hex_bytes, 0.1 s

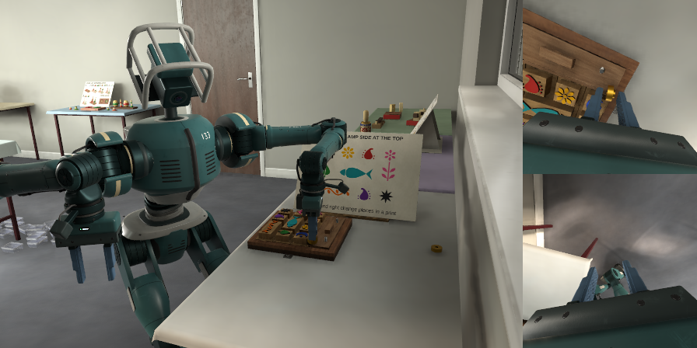R -339 412 745, -1 100 0, -99 -1 -12, 46. L 125 517 1122, 0 100 0, -21 -1 -98, 26. Base. Camera 580, -1 29 96, 100 4 0

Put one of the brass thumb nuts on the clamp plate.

800800800800800800957800800800800800800FFF800800800
